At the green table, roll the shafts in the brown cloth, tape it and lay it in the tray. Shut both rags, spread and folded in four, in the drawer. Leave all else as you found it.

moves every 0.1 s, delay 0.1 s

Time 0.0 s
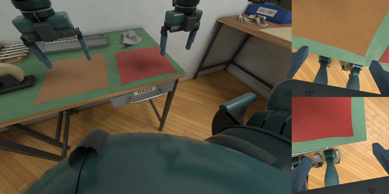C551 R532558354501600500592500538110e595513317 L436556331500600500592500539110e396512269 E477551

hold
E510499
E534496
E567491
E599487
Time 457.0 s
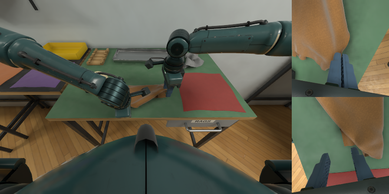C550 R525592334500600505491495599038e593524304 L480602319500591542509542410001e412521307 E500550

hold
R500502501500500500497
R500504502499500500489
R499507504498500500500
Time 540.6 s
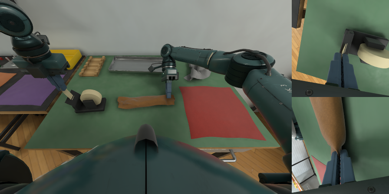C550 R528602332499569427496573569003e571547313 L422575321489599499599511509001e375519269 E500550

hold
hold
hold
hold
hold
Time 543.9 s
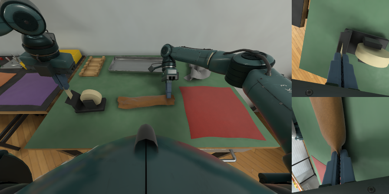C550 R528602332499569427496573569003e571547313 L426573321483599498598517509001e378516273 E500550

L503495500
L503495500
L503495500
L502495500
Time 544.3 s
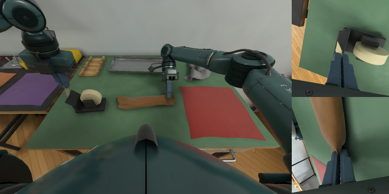C550 R528602332499569427496573569003e571547313 L427571321483599499598517509001e379515274 E500550

L502496500500500501500
L501497500
L501498500
hold
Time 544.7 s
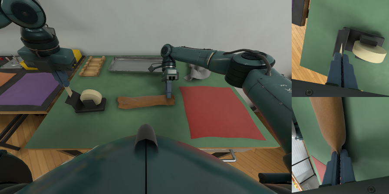C550 R528602332499569427496573569003e571547313 L427570321482598499598518509001e379514274 E500550

hold
hold
hold
hold
hold
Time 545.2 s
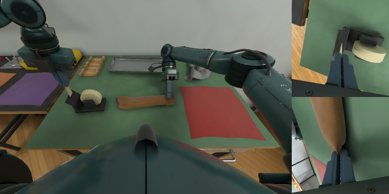C550 R528602332499569427496573569003e571547313 L427570321482598499598518509001e379514275 E500550

hold
hold
hold
hold
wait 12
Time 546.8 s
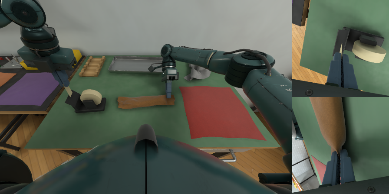C550 R528602332499569427496573569003e571547313 L427570321482598499598518509001e379514275 E500550

hold
hold
hold
hold
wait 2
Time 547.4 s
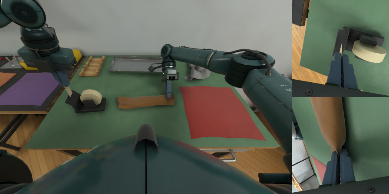C550 R528602332499569427496573569003e571547313 L427570321482598499598518509001e379514275 E500550

hold
hold
hold
hold
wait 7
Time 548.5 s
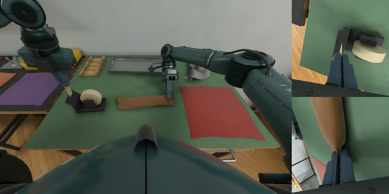C550 R528602332499569427496573569003e571547313 L427570321482598499598518509001e379514275 E500550

hold
hold
hold
hold
hold
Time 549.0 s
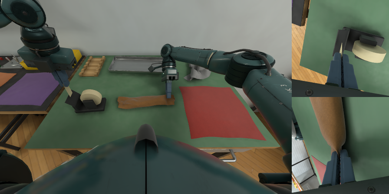C550 R528602332499569427496573569003e571547313 L427570321482598499598518509001e379514275 E500550

hold
hold
hold
hold
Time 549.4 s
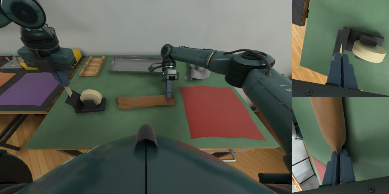C550 R528602332499569427496573569003e571547313 L427570321482598499598518509001e379514275 E500550

hold
R500500500499500500510 L502496501500502499500
R500500500499500500511 L505490501500505499500
L509484502500508498500
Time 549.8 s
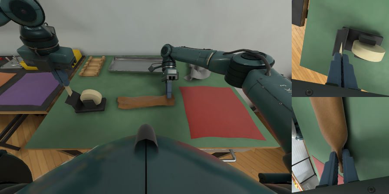C550 R528602332499568427496573568014e571548313 L428568322483599499598517506001e379514275 E500550

L513480502500511497500
R500498502 L516484502498514496500
R500495504 L517492502495516495500e508493508
R500494505 L517498503494516495500
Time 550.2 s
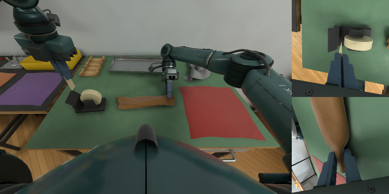C550 R528601333499568427496573568014e570547313 L435562323489599499598510486001e382511277 E500550

R500494504500500500503 L518500503494516495500
R500494504 L518501502494516495500
R500494505 L519501502494516495500
R499494504 L519501502494516495500
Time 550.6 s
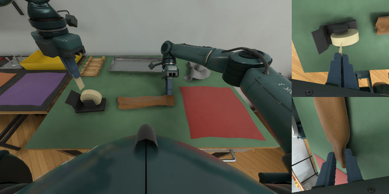C550 R528598335499568427496573568017e568546314 L443562324495600491593501462001e386511282 E500550

R500494503 L518501503495516495500
R500494502 L518501502495516495500
R499494502e496490501 L518501502494516495500
R499494501502500500500 L518502502493515495500e513501514
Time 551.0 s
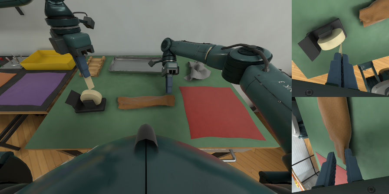C550 R528596336499568427496573568017e567543314 L451562325500599483581490442001e391511288 E500550

R499494500504500500500 L518504503493515494500e514500514
R499493499508500500500 L520506503492514494500
R498493497512500499497 L521508503491514493500
R498492495514500500500 L521509503490513493500
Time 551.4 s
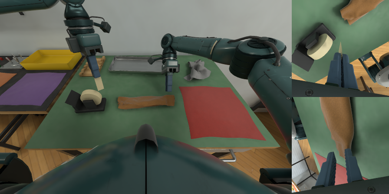C550 R527593336499576435496565576014e572537313 L459565326504596471565476428001e398513295 E500550

R497492493514500500500 L520509503490513494500
R496492492514500500500 L521509503490513493500
R496492491514500500500 L521509503491513493500
R497492492514500500500e518482491 L520509504491513494500
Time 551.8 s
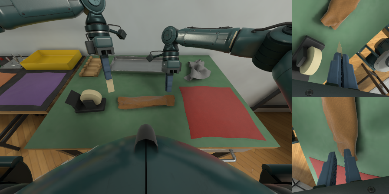C550 R526589332500588453496547588014e582530310 L468568327506590456547459422001e407519303 E500550

R497492492514500500496e517481490 L520509504490513493500
R497493492514500500500 L519509503490513493500
R496494492514500500500 L519510503490513494500
R494495492515499500500 L517510503491510495500
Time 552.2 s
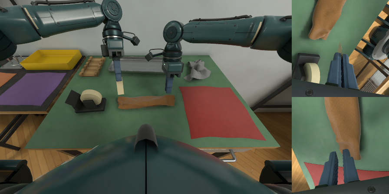C550 R524586329500596473496527596010e588523306 L476572329504581442527443422001e419525310 E500550

R492497491516499500500 L514511502493507496500
R489499490517498500500 L511511501494505497500e519508507
R488500489517498500497 L511512501494504498500
R488501489517498500500 L510513501495502499500
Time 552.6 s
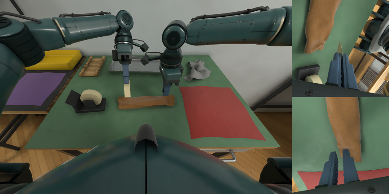C550 R520586325501600498493502600010e590518304 L482577329502575434517434427001e428530314 E500550

R487501489517498500496e491485498 L509513501495502499500
R486501489518498500500e487484499 L509513501494503499500
R487501489517498500495e485485500 L510513500494503499500
R487501489517498500500 L510512500495502499500
